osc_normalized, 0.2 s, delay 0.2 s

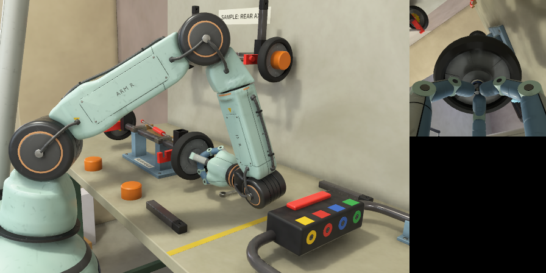R 357 34 100, -1 100 0, -86 -1 -50, 9, tips 0 -13 133, 11 5 133, -8 7 133. Base. Camera -215 -772 422, 57 78 -25, 81 -59 2

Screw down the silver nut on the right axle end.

[0.000, 0.000, 0.000, 0.000, 0.000, 0.000, 0.83, 0.000, -0.032, 0.012, 0.035, 0.020, 0.013, -0.035, 0.024, 0.013, 0.000, 0.000, 0.000]
